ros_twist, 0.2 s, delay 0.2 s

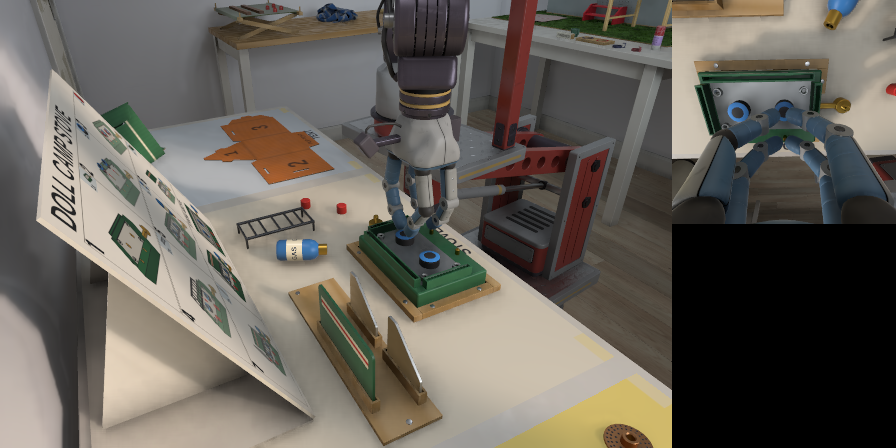R 593 341 60, 0 -1 -100, -13 -99 1, 5, tips 18 -11 147, 18 10 147, -18 9 147, -18 -9 147. Base. Camera 985 760 393, -46 -73 -51, -84 55 -4

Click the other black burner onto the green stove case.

twist: {linear: {x: 0.000, y: 0.000, z: -0.017}, angular: {x: 0.00, y: 0.00, z: 0.00}}
gripper: {position: 0.000}
thumb: {thumb_x: 0.000, thumb_y: 0.014, thumb_z: -0.005}
index: {index_x: 0.000, index_y: -0.016, index_z: -0.009}
middle: {middle_x: 0.000, middle_y: -0.018, middle_z: -0.008}
ring: {ring_x: 0.000, ring_y: 0.015, ring_z: -0.008}
cmd_vel: {linear: {x: 0.000, y: 0.000}, angular: {z: 0.00}}
